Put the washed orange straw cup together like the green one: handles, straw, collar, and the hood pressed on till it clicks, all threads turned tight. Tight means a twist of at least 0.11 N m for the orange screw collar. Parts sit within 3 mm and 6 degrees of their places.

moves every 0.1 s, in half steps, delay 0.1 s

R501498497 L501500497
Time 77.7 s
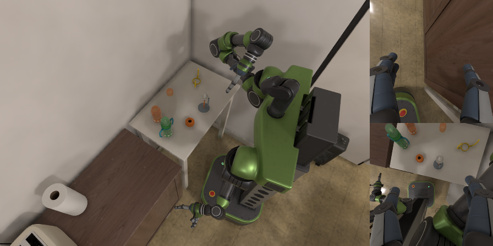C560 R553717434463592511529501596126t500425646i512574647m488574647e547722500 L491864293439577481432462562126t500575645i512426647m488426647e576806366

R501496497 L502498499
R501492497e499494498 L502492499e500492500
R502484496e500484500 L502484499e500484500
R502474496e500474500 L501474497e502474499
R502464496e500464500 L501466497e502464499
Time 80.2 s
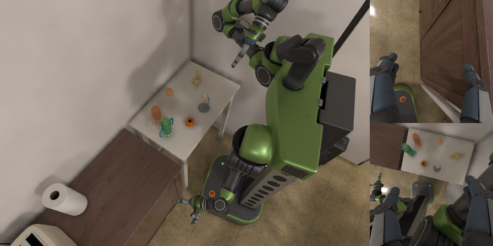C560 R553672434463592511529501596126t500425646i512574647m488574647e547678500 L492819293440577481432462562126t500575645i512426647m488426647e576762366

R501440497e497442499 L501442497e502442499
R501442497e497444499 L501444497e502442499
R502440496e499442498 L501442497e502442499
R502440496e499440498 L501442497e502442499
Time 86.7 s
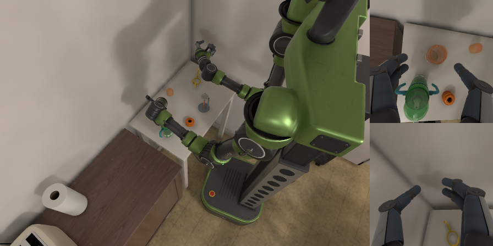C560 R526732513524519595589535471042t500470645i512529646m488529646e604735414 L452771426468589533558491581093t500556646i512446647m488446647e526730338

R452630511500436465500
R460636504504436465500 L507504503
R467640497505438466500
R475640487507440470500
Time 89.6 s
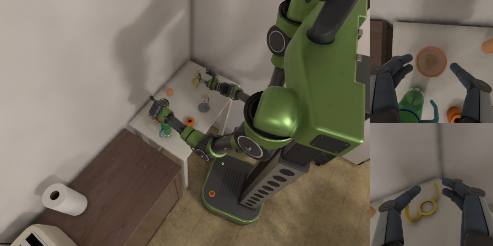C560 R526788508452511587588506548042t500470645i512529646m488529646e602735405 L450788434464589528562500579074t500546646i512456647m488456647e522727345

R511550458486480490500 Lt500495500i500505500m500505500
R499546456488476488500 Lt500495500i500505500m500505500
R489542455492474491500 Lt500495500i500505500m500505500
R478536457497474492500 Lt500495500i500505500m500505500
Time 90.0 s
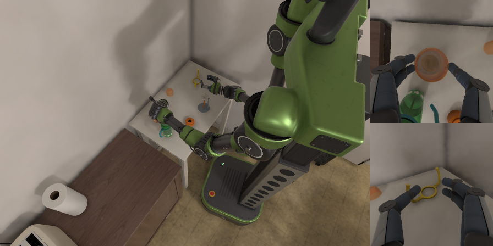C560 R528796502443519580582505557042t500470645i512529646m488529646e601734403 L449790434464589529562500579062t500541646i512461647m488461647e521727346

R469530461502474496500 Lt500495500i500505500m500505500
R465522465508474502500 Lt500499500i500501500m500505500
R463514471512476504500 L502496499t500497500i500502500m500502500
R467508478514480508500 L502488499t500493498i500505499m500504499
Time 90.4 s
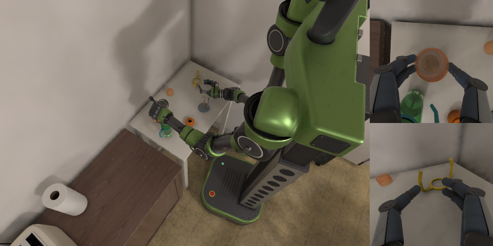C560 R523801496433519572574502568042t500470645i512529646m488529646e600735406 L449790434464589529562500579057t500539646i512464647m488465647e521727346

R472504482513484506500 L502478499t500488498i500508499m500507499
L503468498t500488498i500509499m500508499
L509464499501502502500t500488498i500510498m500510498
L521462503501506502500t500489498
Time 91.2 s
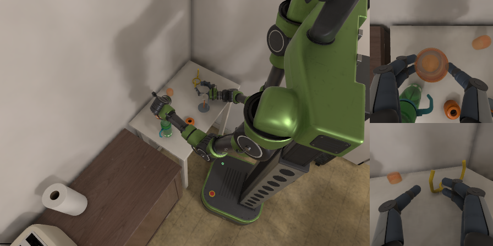C560 R519801493427512567567500574042t500470645i512529646m488529646e598736411 L458781437467588533570500571055t500537645i512464646m488465646e524728345

L619484537500546500500
L620500541500548500500
L615516542500548500500
L600528537501542497500
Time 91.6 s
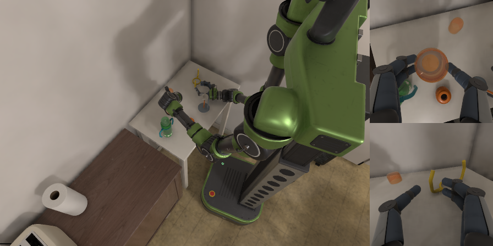C560 R519801493427512567567500574042t500470645i512529646m488529646e598736411 L474779443474588539584501554055t500537645i512464646m488465646e528729345

L580536531501532497500
L550538521502520499500
L529538513500512500500
L512534504
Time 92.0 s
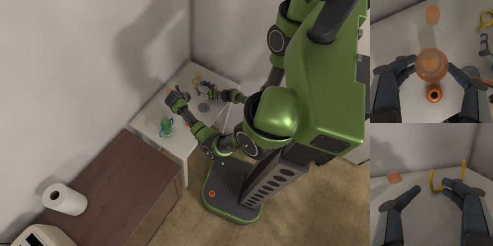C560 R519802493427512567567500574042t500470645i512529646m488529646e598736411 L486785448482589543592500539055t500537645i512464646m488465646e530729347

L504528500
L503518498
hold
hold
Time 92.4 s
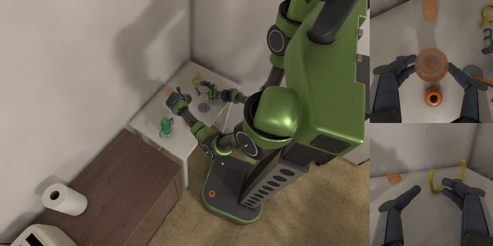C560 R519801493427512567567500574042t500470645i512529646m488529646e598736411 L487789449482589543593500538055t500537645i512464646m488465646e530728348

hold
L501498497
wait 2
R490500506501500502500t500505500i500496500m500496500
R482502516
R473502524t500505500i500495500m500495500
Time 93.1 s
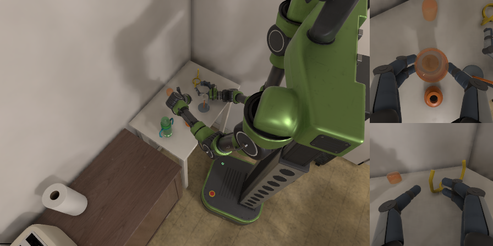C560 R518802493427512567567500574041t500471645i512528646m488528646e598736411 L487789449482589543593500538055t500537645i512464646m488465646e530728348

R471504525t500505500i500496500m500496500
R476502522t500505500i500496500m500496500
R482500516t500505500i500496500m500496500
R489498509t500505500i500496500m500496500
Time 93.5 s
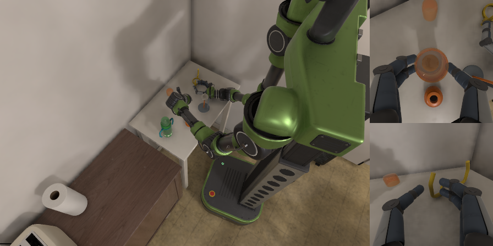C560 R514802497427511567568500574029t500477645i512523646m488523646e595736417 L487790449482589543593500538055t500537645i512464646m488465646e530728348

Rt500505500i500496500m500496500
Rt500505500i500496500m500496500
Rt500505500i500496500m500496500
Rt500505500i500496500m500496500
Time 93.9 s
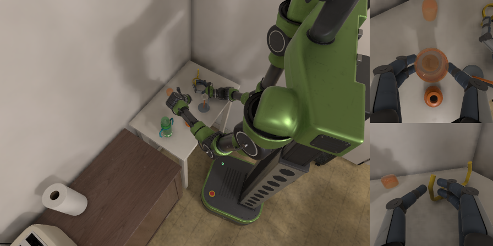C560 R513802498427511567567500574018t500483645i512519646m488519646e594736419 L487789449482589543593500538055t500537645i512464646m488465646e530729348

Rt500505500i500496500m500496500
Rt500505500i500496500m500496500
R501498497t500499500i500501500m500496500
Rt500499500m500496500
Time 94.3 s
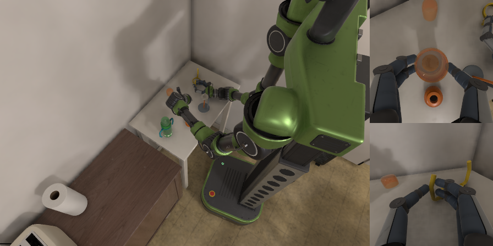C560 R513802498427511567567500574009t500488646i512515647m488514646e594736419 L487789449482589543593500538055t500537645i512464646m488465646e530729348

Rt500503499i500498499m500499500
Rt500507498i500495499m500498499
Rt500509497i500494498m500497498
Rm500496498
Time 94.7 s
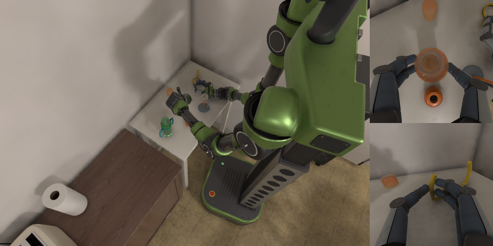C560 R513802498427511567567500574008t500489645i512515646m488513647e594736419 L487789449482589543593500538055t500537645i512464646m488465646e530728348

Rt500506498i500494498m500495498
Lt500492499i500507499m500507499
R501488497 Lt500497500i500502500m500502500
R501474497503498501500 Lt500501500i500499500m500499500
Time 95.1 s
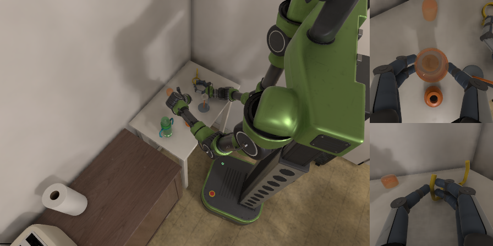C560 R513802498427511567567500574007t500490645i512515646m488513646e594736419 L487789449482589543593500538055t500537645i512464646m488465646e530728348

R503454493507496500500 Lt500502500i500498500m500498500
R503438489516492499500 L502496496t500503500i500497500m500497500
R506426475534482498500 L505482490t500504500i500496500m500496500
R507418465551472499500 L507466481t500512500i500488500m500488500
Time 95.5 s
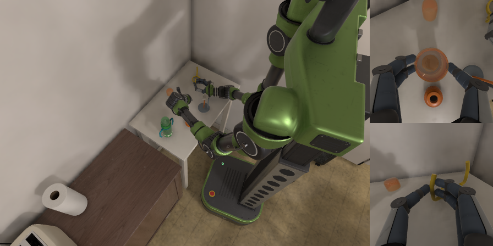C560 R513797498425509566566498575007t500490645i512515646m488513646e596736415 L487789449482589543593500538060t500539645i512462646m488463647e530729348

R508418455567464498500 L511444472t500516500i500484500m500483500
R507420451574460499500 L514430461502500499500
R506424449580458500500 L516422453504500491500
R506426449581458502500 L513422445507498481500
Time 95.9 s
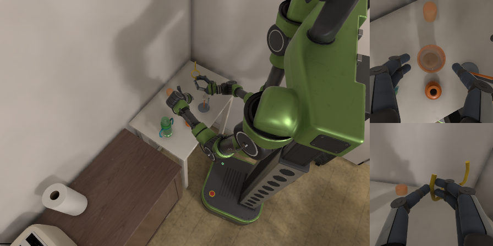C560 R513784492416492553553473580007t500490645i512515646m488513646e598736411 L488783446482589543593500538088t500553646i512448647m488448647e532730344

R504428450580458504500 L509428438512496469500
R501430452580458504500 L506436430517496459500
R498434452580456507500 L502442428520496452500
R497436453578456508500 L504446427522496449500
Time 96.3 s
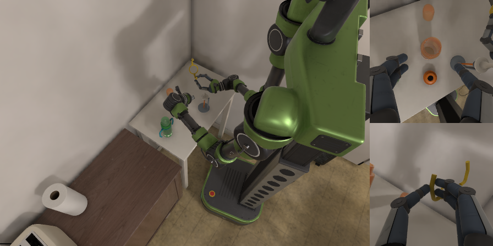C560 R514773484407473525536440571007t500490645i512515646m488513646e597736411 L490771437493588548591486539093t500556645i512446646m488445647e534732338

R497438453579454510500 L504446430521496447500
R496438455577454511500 L505448429521496447500
R494440457578454513500 L504448430521496447500
R493444455578454513500 L504448430521494447500
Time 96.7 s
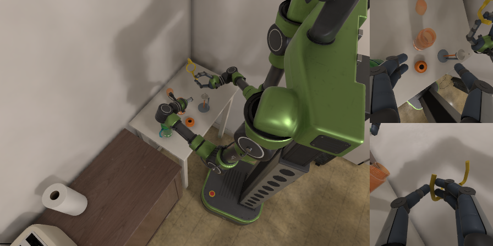C560 R513763476407466489525416548007t500490645i512515646m488513646e596736414 L491763426516580558582457538094t500556645i512445646m488445647e534733332

R490446454577454514500 L504450430521494447500
R488450454577452514500 L504450427521494447500
R485454453575452515500 L504450427523496446500
R483458454574450518500 L505450429522496449500
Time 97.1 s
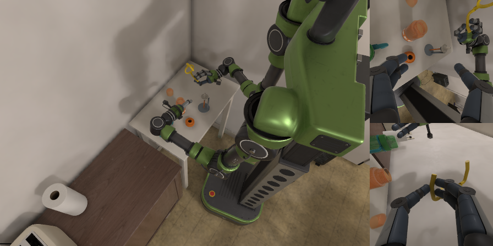C560 R512755468416472453524404516007t500490645i512515646m488513646e594736418 L492755416535566567565432533094t500556645i512445646m488445647e535734327

R481462453574450518500 L505454436521496454500
R479464452574448518500 L505462447516496462500
R477468451574448518500 L504474465510498475500
R476472449572448517500
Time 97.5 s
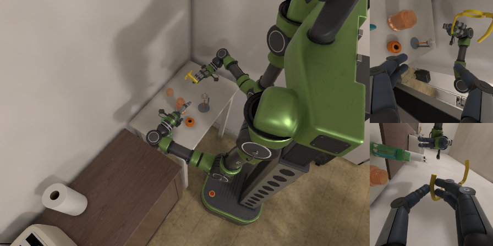C560 R509749460435490424533407484007t500490645i512515646m488513646e592736423 L493747406548547574544414526094t500556645i512445646m488445647e537735324

R473476449572448517500
R472480447572448517500 L502498496
R471486445572448517500
R469492442570448518500
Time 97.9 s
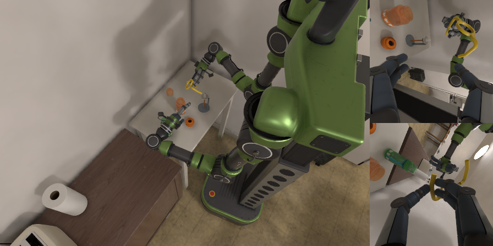C560 R505746452459518411549422462007t500490645i512515646m488513646e588736427 L493745403550542576539411524094t500556645i512445646m488445647e538735323

R468500440570448518500
R464506438572448517500
R462516434571446515500
R459522434569448513500
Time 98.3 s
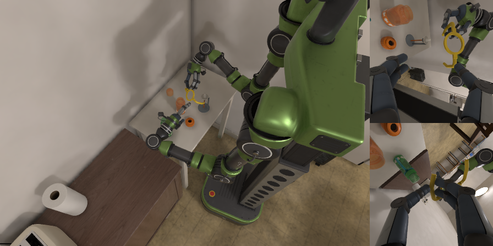C560 R501747443481549415568444452007t500490645i512515646m488513646e585735427 L493745403550542576539411524094t500556645i512445646m488445647e538735323

R462524439561452512500
R470520448553462510500
R482512467535474507500
R491506482
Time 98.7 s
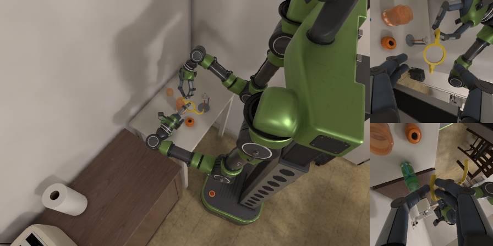C560 R495751434497575434583465457007t500490645i512515646m488513646e582735425 L493745403550542576539411524094t500556645i512445646m488445647e538735323

hold
hold
hold
hold
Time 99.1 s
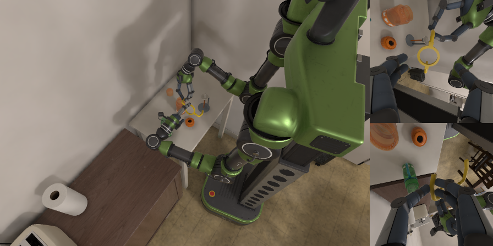C560 R494752432500580441586470459007t500490645i512515646m488513646e582735425 L493745403550542576539411524094t500556645i512445646m488445647e538735323

hold
L510508508503502505500t500495500i500505500m500505500
L519518516506502510500
L527526525508504514500t500495500i500505500m500505500
L530528529508502514500t500495500i500506500m500505500
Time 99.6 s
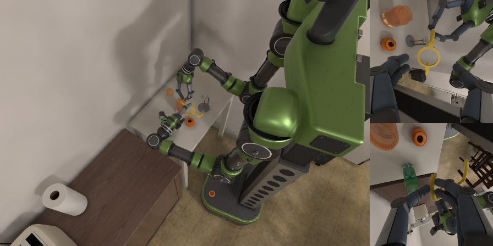C560 R494752432500580440586470459007t500490645i512515646m488513646e582735425 L495747405549542576542412522086t500552645i512449646m488449647e538735323

L528526530506502510500t500495500i500505500m500505500
L525522529t500495500i500505500m500505500
L520516525t500495500i500505500m500505500
L517512520501500502500t500495500i500505500m500505500
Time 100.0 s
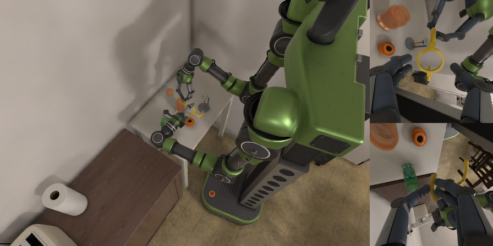C560 R494752432500580440586470459007t500490645i512515646m488513646e582735425 L499751410548542577546413519075t500547645i512455646m488454647e540735323

Lt500495500i500505500m500505500
Lt500495500i500505500m500505500
L503500501t500495500i500505500m500505500
Lt500495500i500505500m500505500
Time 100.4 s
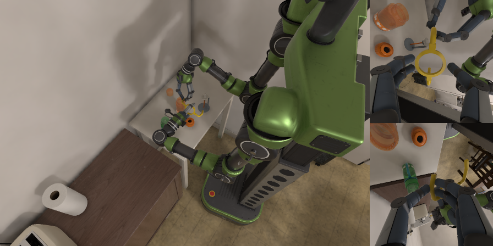C560 R494752432500580440586470459007t500490645i512515646m488513646e582735425 L500752412548542577547414519064t500541645i512460646m488460647e540735323

Lt500495500i500505500m500505500
Lt500495500i500505500m500505500
Lt500500501i500500501m500505500
Lt500498500i500501500m500501500
Lt500494499i500504499m500503499
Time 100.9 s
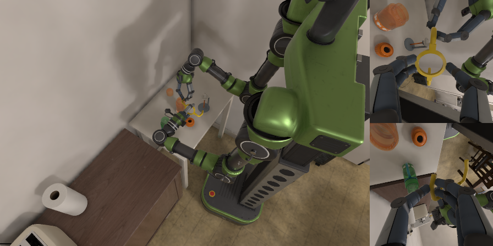C560 R494752432500580440586470459007t500490645i512515646m488513646e582735425 L500752412548542577547414519057t500538646i512464647m488464647e540735323

Lt500490498i500506499m500505499
hold
Li500507499m500506499
hold
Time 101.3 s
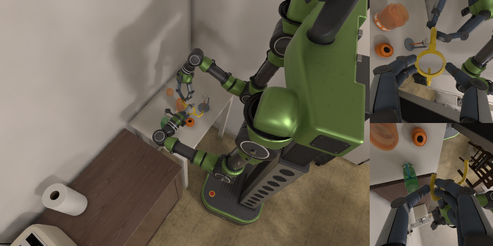C560 R494752432500580440586470459007t500490645i512515646m488513646e582735425 L500752412548542577547414519055t500536645i512464646m488464646e540735323

hold
Rt500502499i500497499m500498499
Rt500499500i500499500m500499500
Rt500498500i500502500m500502500
R503496501t500498500i500503500m500503500
R504484510t500497500i500504500m500504500
R503468520t500490500i500508500m500508500
R502450534t500482500i500515500m500516500
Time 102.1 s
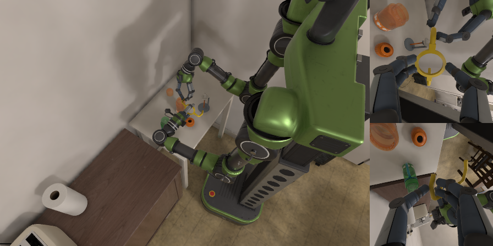C560 R494751432500580440586470459014t500486646i512518647m488516646e582735425 L500752412548542577547414519055t500536645i512464646m488464646e540735323

R501444544501500502500t500476500i500522500m500522500 L501498502
R505458558504504502500t500474500i500525500m500525500 L501498509493500504500
R509480572507510503500i500516500m500517500 L501498521485500509500
R518496597511520503500 L499498533476500515500
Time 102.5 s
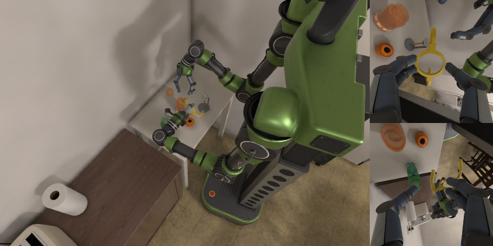C560 R494744440499581441586471458063t500460646i512541647m488539647e577734428 L500752412547544576547414520055t500536645i512464646m488464646e540735324

R525502616515528502500 L499498543469500519500
R534500627518534498500 L496498550465498524500
R539496624518540496500 L493498554464498525500
R543490600517542489500 L491502555461498524500
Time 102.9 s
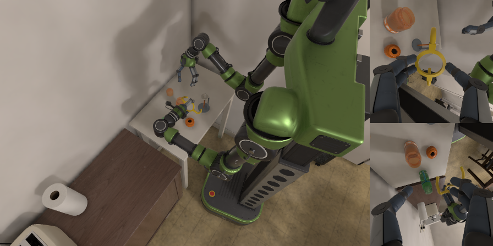C560 R497744458490585448579475444075t500453646i512545647m488545647e577734431 L499753419542560568556424533055t500536645i512464646m488464646e538735326

R547484572518544484500 L489504554461500524500
R550482542518542480500 L487506555461500524500
R550482521518542475500 L484506554463498523500
R550486502518540475500 L484506554463498523500
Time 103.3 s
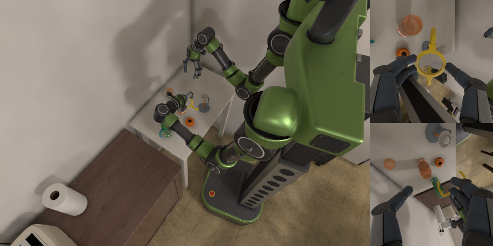C560 R504742470486590459562476425075t500453646i512545647m488545647e578734433 L497754427533578553564440548055t500536645i512464646m488464646e533733332

R550494490519538474500 L481508554463498523500
R551506476521538473500 L481508554463498523500
R552522466521536473500 L481510554461498524500
R554548455526536477500 L480510552462498526500
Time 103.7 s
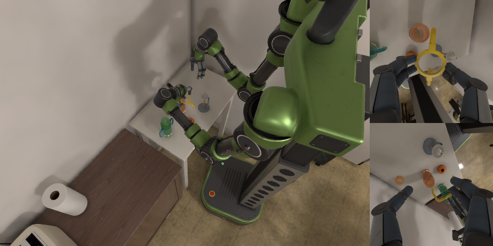C560 R512742469492595471541477412075t500453646i512545647m488545647e580734429 L494756436523591535570460559055t500536645i512464646m488464646e527730342

R555574447530534479500 L479510553462500526500
R555598445533532484500 L479510553464500525500
R551612445533528489500 L479510553463500523500
R543608455531522493500 L482510547468498520500
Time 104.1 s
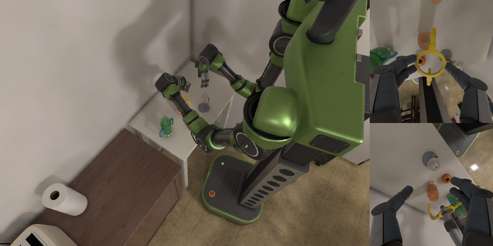C560 R520753462498599487522488403075t500453646i512545647m488545647e592736420 L490758444510598516574482565055t500536645i512464646m488464646e523724354

R533594466524516497500 L485508537473498517500
R521564477516510499500 L490504522482498513500
L495500510491500508500
hold
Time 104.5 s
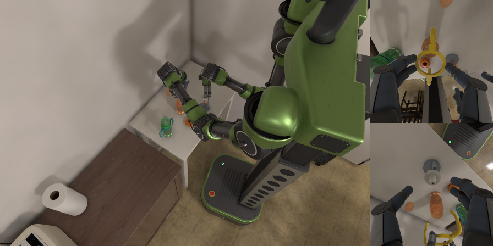C560 R525768457500600500513500401075t500453646i512545647m488545647e606735415 L487760450501600501574498567055t500536645i512464646m488464646e520717365

hold
hold
hold
hold
hold
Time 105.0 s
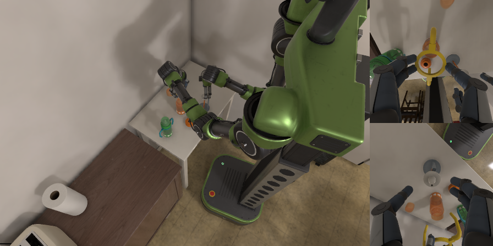C560 R525769457499600501512501401075t500453646i512545647m488545647e608735415 L487760450500600500574500567055t500536645i512464646m488464646e520717366

hold
hold
R500500496
hold
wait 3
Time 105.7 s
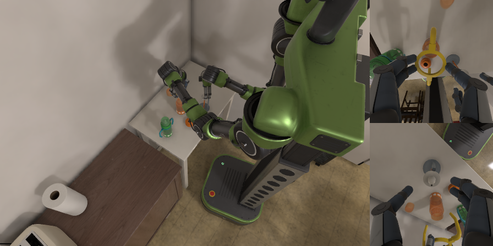C560 R525769457499600500512501401075t500453646i512545647m488545647e608735415 L487760450500600500574500567055t500536645i512464646m488464646e520717366

L502534499501500502500
L502568499500500504500
L503594498
L502594496
L502568496
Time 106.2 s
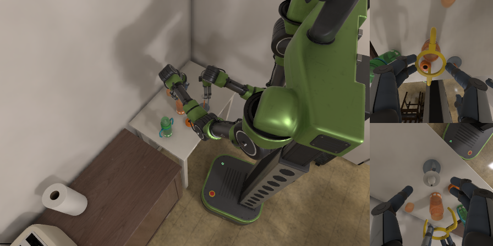C560 R525769456499600500512501401075t500453646i512545647m488545647e608735415 L487768450499600500574501567055t500536645i512464646m488464646e521717365

hold
L501514497
hold
hold
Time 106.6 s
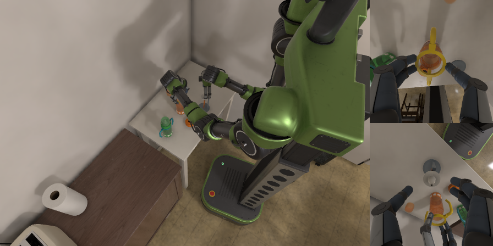C560 R525769457499600500512501401075t500453646i512545647m488545647e608735415 L487776450499600500574501567055t500536645i512464646m488464646e521718365

hold
hold
L501502497501500502500
L501508497
L501514497
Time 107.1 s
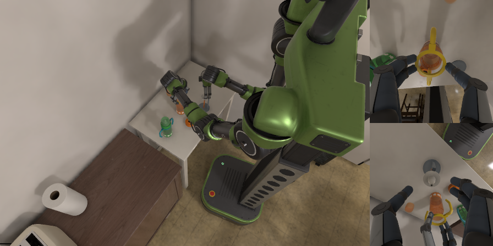C560 R525769457499600500512501401075t500453646i512545647m488545647e608735415 L487777450498600501574501567055t500536645i512464646m488464646e521718365

L502520499
L502526499
L502530499
L501530497
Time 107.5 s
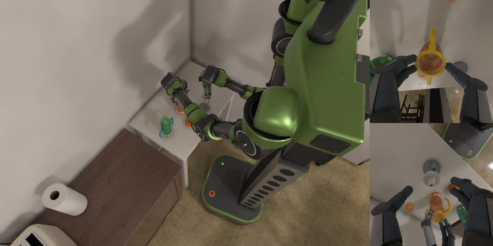C560 R525769456499600500512501401075t500453646i512545647m488545647e608735415 L487780450498600501574501567055t500536645i512464646m488464646e521718365

L501526497
hold
hold
hold
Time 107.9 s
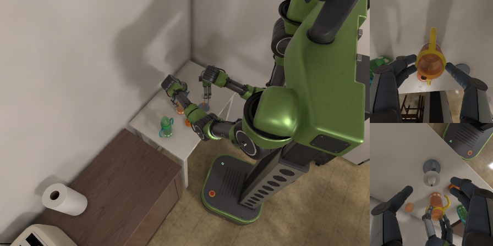C560 R525769457499600500512501401075t500453646i512545647m488545647e608735415 L487784450498600501574501567055t500536645i512464646m488464646e521717365

hold
R502518499t500504500i500496500m500496500 Lt500494499i500505499m500505499
R502538499499500498500i500495500m500495500 Lt500498500i500502500m500502500
R502554499t500505500 Lt500501500i500499500m500499500
R501558497t500505500i500495500m500495500 L501496497t500502500i500498500m500498500
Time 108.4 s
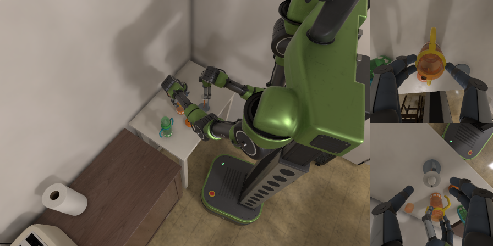C560 R525771457500600500512500401070t500456646i512543647m488543647e608735415 L487784450498600501574501567055t500536645i512464646m488464646e521717365

R501550497t500505500i500495500m500495500 L501482497t500503500i500496500m500496500
R501540497t500505500i500495500m500495500 L501466497t500504500i500495500m500495500
R501524497t500505500i500495500m500495500 L502452496t500512500i500488500m500488500
Rt500505500i500495500m500495500 L502450496503500501500t500519500i500482500m500482500
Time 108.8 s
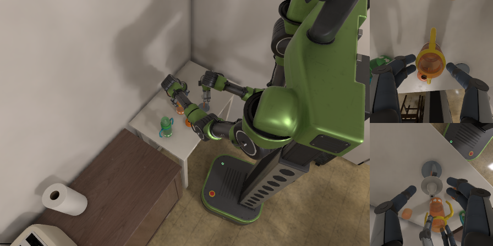C560 R525779457500600500512500401059t500461646i512538647m488537647e609735415 L487783450498600501574501567062t500539645i512460647m488461646e521718365

Rt500505500i500495500m500495500 L503460493504500502500
Rt500505500i500495500m500495500 L505472492
Rt500505500i500495500m500495500 L504484491504500502500
Rt500506500i500494500m500495500 L505490490505502504500
